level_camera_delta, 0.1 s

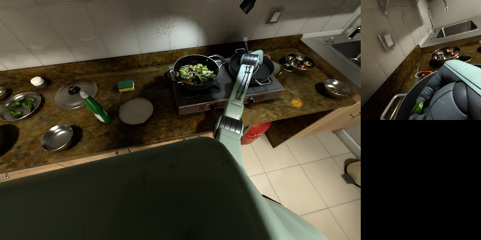R 392 519 779, -17 58 79, 98 -1 21, 8, tips 20 36 149, 21 75 151, 8 52 82, -14 49 73. Base. Head 76 58. Camera 1526, 0 85 53, 100 0 0

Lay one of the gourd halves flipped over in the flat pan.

R501508494500500500492t500505499i500495499m500500500r500500500 B500500500
